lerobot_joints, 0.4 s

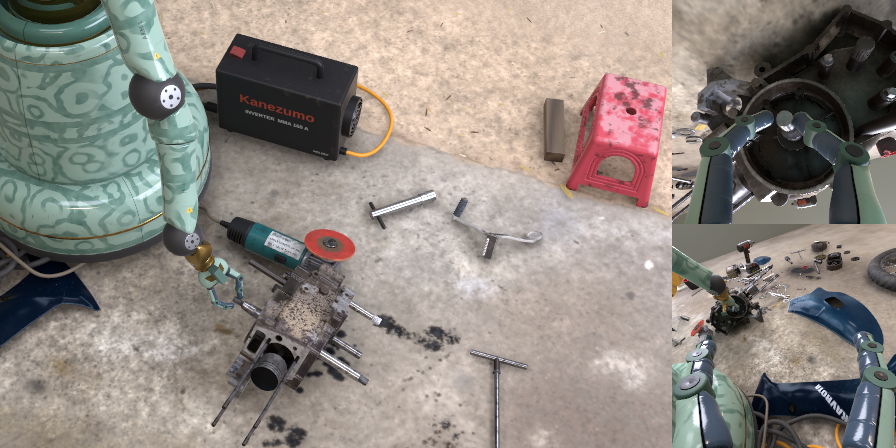R joints 10 25 -5 90 105 -66 -1, 373 -117 391, 29 93 -24, 93 -34 -16, 83, tips 0 -50 96, 0 49 97. L joints 32 25 -29 23 -2 -33 -1, 275 425 153, -1 51 -86, -88 40 25, 12, tips 0 11 97, 0 -12 97. Torso joints 8. Camera 1202 845 1741, -58 -15 -80, -32 95 5
{"right_j1.pos": 9.6, "right_j2.pos": 25.4, "right_j3.pos": -4.5, "right_j4.pos": 89.8, "right_j5.pos": 105.5, "right_j6.pos": -65.9, "right_j7.pos": -0.8, "right_grip.pos": 100, "right_thumb_x.pos": 0.0, "right_thumb_y.pos": -49.5, "right_thumb_z.pos": 96.4, "right_index_x.pos": 0.0, "right_index_y.pos": 49.0, "right_index_z.pos": 96.9, "left_j1.pos": 31.5, "left_j2.pos": 24.7, "left_j3.pos": -29.0, "left_j4.pos": 22.7, "left_j5.pos": -2.0, "left_j6.pos": -33.1, "left_j7.pos": -1.4, "left_grip.pos": 14, "left_thumb_x.pos": 0.0, "left_thumb_y.pos": 10.9, "left_thumb_z.pos": 96.9, "left_index_x.pos": 0.0, "left_index_y.pos": -11.7, "left_index_z.pos": 97.2, "t1.pos": 8.4}

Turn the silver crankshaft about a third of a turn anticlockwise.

{"right_j1.pos": 9.6, "right_j2.pos": 25.4, "right_j3.pos": -4.5, "right_j4.pos": 89.8, "right_j5.pos": 105.5, "right_j6.pos": -65.9, "right_j7.pos": -0.8, "right_grip.pos": 100, "right_thumb_x.pos": 0.0, "right_thumb_y.pos": -49.5, "right_thumb_z.pos": 96.5, "right_index_x.pos": 0.0, "right_index_y.pos": 49.0, "right_index_z.pos": 96.9, "left_j1.pos": 31.5, "left_j2.pos": 24.7, "left_j3.pos": -29.0, "left_j4.pos": 22.7, "left_j5.pos": -2.1, "left_j6.pos": -33.0, "left_j7.pos": -1.4, "left_grip.pos": 0, "left_thumb_x.pos": 0.0, "left_thumb_y.pos": -18.4, "left_thumb_z.pos": 75.1, "left_index_x.pos": 0.0, "left_index_y.pos": 26.5, "left_index_z.pos": 63.7, "t1.pos": 8.4}
